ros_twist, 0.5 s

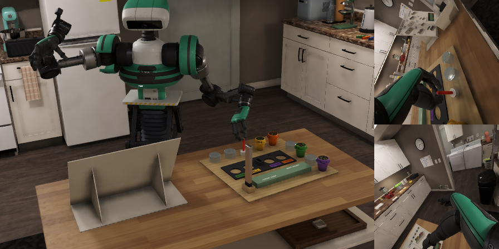R 557 -233 541, 68 51 -53, 59 -80 -2, 96, tips 15 -12 123, 21 106 124, 4 106 125, -13 107 122, -28 104 102. L 251 492 95, 24 31 -92, -81 59 -1, 13, tips 15 -33 125, 24 -61 126, 6 -61 125, -10 -40 66, -22 -39 60. Base. Camera 2175 525 983, -91 -14 -39, -13 99 -4

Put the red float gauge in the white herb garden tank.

right_twist: {linear: {x: 0.000, y: 0.000, z: 0.000}, angular: {x: 0.00, y: 0.00, z: 0.00}}
right_gripper: {position: 0.096}
right_thumb: {thumb_x: 0.000, thumb_y: 0.000, thumb_z: 0.000}
right_index: {index_x: 0.000, index_y: 0.000, index_z: 0.000}
right_middle: {middle_x: 0.000, middle_y: 0.000, middle_z: 0.000}
right_ring: {ring_x: 0.000, ring_y: 0.000, ring_z: 0.000}
right_little: {little_x: 0.000, little_y: 0.000, little_z: 0.000}
left_twist: {linear: {x: -0.001, y: 0.000, z: -0.003}, angular: {x: 0.00, y: 0.00, z: 0.00}}
left_gripper: {position: 0.000}
left_thumb: {thumb_x: 0.000, thumb_y: -0.006, thumb_z: -0.001}
left_index: {index_x: 0.000, index_y: 0.014, index_z: 0.000}
left_middle: {middle_x: -0.001, middle_y: 0.008, middle_z: -0.001}
left_ring: {ring_x: 0.000, ring_y: 0.000, ring_z: 0.000}
left_little: {little_x: 0.000, little_y: 0.000, little_z: 0.000}
cmd_vel: {linear: {x: 0.000, y: 0.000}, angular: {z: 0.000}}
